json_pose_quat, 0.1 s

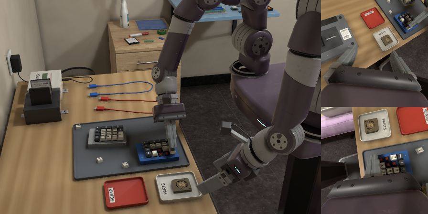R 379 -45 56, 7 60 -80, 99 -12 0, 0. L 367 219 138, 49 -47 -73, -72 -70 -3, 94. Base. Camera 716 924 791, -25 -82 -51, -95 30 0
{"right": {"position": [0.379, -0.045, 0.056], "rotation": [0.212, -0.708, -0.629, -0.239], "gripper": 0.000}, "left": {"position": [0.367, 0.219, 0.138], "rotation": [0.128, 0.855, -0.367, 0.343], "gripper": 0.094}, "base": [0.000, 0.000, 0.000]}

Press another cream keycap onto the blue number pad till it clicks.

{"right": {"position": [0.380, -0.045, 0.050], "rotation": [0.212, -0.708, -0.629, -0.240]}}
